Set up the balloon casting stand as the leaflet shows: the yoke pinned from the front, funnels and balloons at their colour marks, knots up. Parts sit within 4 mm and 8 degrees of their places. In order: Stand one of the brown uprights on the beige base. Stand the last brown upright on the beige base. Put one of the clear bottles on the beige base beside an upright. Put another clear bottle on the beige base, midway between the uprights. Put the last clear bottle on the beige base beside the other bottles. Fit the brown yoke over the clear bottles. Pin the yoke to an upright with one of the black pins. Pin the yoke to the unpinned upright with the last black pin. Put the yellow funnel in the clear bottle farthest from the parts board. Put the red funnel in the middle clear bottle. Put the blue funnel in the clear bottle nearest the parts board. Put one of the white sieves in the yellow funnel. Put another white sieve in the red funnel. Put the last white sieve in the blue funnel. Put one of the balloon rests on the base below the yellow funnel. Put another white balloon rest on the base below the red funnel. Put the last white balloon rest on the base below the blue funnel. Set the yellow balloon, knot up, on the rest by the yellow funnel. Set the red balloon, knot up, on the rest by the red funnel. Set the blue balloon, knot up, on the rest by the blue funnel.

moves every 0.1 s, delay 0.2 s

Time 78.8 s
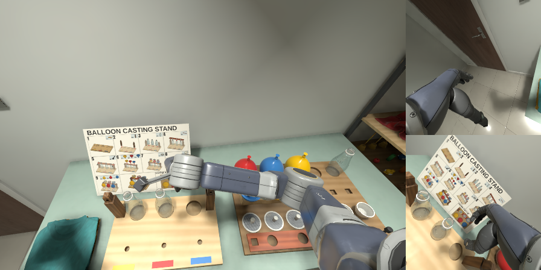C544 R482632332498600500467500594046t515517624i524577625m506577625r490541566l479539560e567605307 L326575240501600500587500451096t515512623i521394624m504394625r487393622l472396602e385556279

R551491516498509498500e532499487
R551492516498509498500e530498486
R551492516498510499500e529498485
R552492516498510499500e527497484
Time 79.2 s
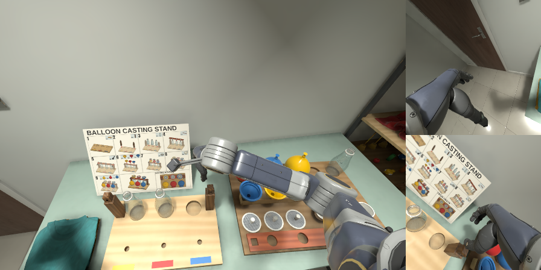C544 R504628340500600497480503598046t515517624i524577625m506577625r490541566l479539560e582605301 L326575240501600500587500451096t515512623i521394624m504394625r487393622l472396602e385556279

R553494515497510499500e525497482
R553496514497510499500e523497481
R553496514498511499500e521498481
R553496513498511499500e519498482
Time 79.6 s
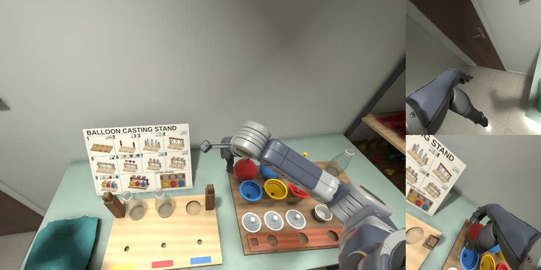C544 R527625346500600493495507600046t515517624i524577625m506577625r490541566l479539560e593604293 L326575240501600500587500451096t515512623i521394624m504394625r487393622l472396602e385556279

R553497512498511500500e518497481
R553498512499511500500e517497481
R554497511499511500500e515497482
R554497510500511500500e513497483
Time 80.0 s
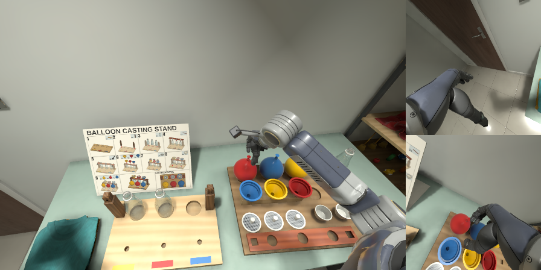C544 R550624352499600490512510599046t515517624i524577625m506577625r490541566l479539560e601603284 L326575240501600500587500451096t515512623i521394624m504394625r487393622l472396602e385556279

R554497510501511500500e511497484
R553498510501511500500e510497486
R553497510501511499500e509496488
R554498509502511499500e508496489
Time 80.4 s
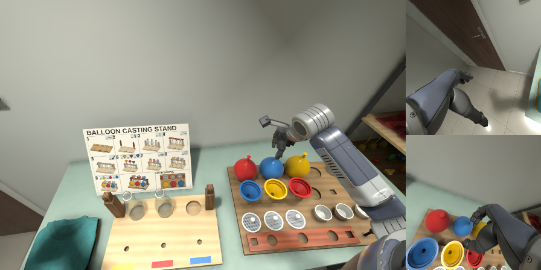C544 R573623357497600491528510595046t515517624i524577625m506577625r490541566l479539560e607602277 L326575240500600500587500451096t515512623i521394624m504394625r487393622l472396602e385556279

R554499509502511499500e507496490
R553501509502511499500e506496492
R553502509503510498500e505496493
R553503509503510498500e504496495
